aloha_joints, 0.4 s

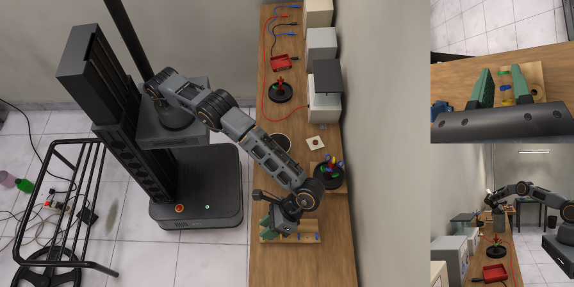R joints 46 62 49 -38 88 -30, 379 -491 63, -62 -25 -75, 2 94 -33, 29. Torso joints 462. Base. Camera 376 -771 1028, -13 52 -84, 99 1 -15
[0.796, 1.086, 0.849, -0.662, 1.540, -0.519, 0.31, 0.462, 0.000, 0.000, 0.000]

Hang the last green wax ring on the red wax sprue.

[0.820, 1.104, 0.870, -0.666, 1.513, -0.506, 0.31, 0.462, 0.000, 0.000, 0.000]
